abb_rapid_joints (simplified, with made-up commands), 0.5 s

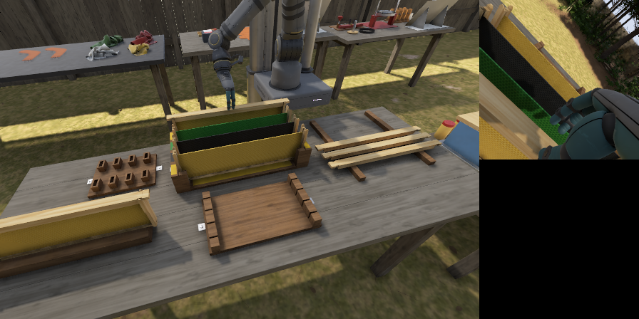R joints 11 17 -74 129 69 61 -124, 226 -296 196, 4 -2 -100, 100 -6 4, 30, tips 11 22 106, 20 65 107, 3 65 109. Torso joints 576. Base. Camera 968 -431 613, -71 16 -69, 24 97 -3
MoveAbsJ [10.7,17.4,-73.6,129.2,68.8,61.5,-123.8], v10, fine, tool0;
g_MoveTo 30.0;
Set_thumb [11.0,22.4,105.9];
Set_index [20.1,64.6,106.9];
Set_middle [2.6,65.3,108.9];
Set_torso [576.0];
Set_base [0.0,0.0,0.0];

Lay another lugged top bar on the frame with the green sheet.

MoveAbsJ [-10.7,15.9,-70.1,127.8,74.0,46.5,-107.7], v300, fine, tool0;
g_MoveTo 36.6;
Set_thumb [12.5,15.0,104.5];
Set_index [17.3,63.6,105.8];
Set_middle [3.2,64.1,105.7];
